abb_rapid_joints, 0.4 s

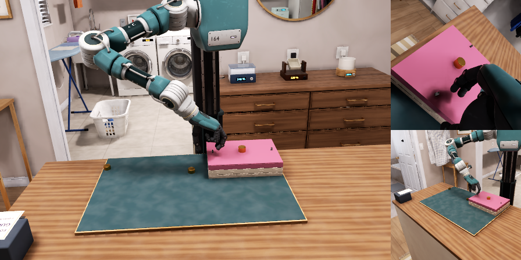R joints 57 66 -90 111 96 -40 -52, 394 -151 983, 0 0 -100, 11 99 0, 49, tips 15 15 124, 24 79 125, 6 79 125, -10 40 66, -21 39 60. Torso joints 884. Base. Camera 1405 -462 1495, -89 24 -39, 27 96 -4
MoveAbsJ [57.4,66.0,-89.5,111.3,96.2,-40.3,-52.3], vmax, fine, tool0;
g_MoveTo 49.3;
Set_thumb [15.0,14.6,124.2];
Set_index [23.8,78.7,125.2];
Set_middle [6.3,79.1,125.1];
Set_ring [-9.8,39.8,65.9];
Set_little [-21.4,38.7,59.7];
Set_torso [883.9];
Set_base [0.0,0.0,0.0];

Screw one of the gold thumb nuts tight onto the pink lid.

MoveAbsJ [56.2,61.4,-86.6,96.2,110.9,-63.5,-95.8], vmax, fine, tool0;
Set_thumb [15.0,14.7,124.2];
Set_index [23.6,78.4,125.2];
Set_ring [-9.8,40.3,66.0];
Set_little [-21.0,39.2,59.3];
Set_base [-0.2,-0.1,0.0];
